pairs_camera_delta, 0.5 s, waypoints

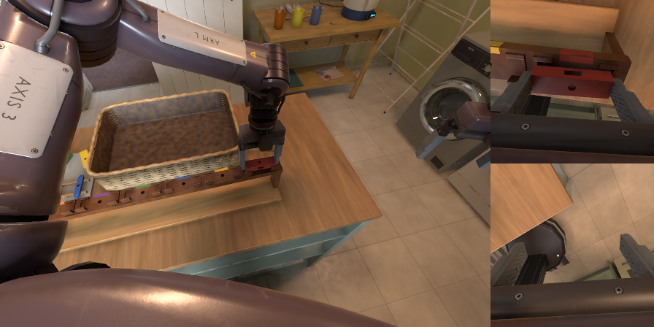R 440 -14 456, 1 58 81, 98 16 -13, 110. L 41 -6 615, 0 72 70, 97 -17 18, 89. Base. Head 12 54. Camera 1543, -1 -58 -82

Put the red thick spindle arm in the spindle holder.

R: position x=+0 y=+0 z=+0 rotation rx=+0.1 ry=+0.1 rz=-0.1 | L: position x=+3 y=+2 z=+5 rotation rx=+0.1 ry=+1.2 rz=-0.9 grip=-10 | base forward=+0 left=+0 turn_left=+0.0
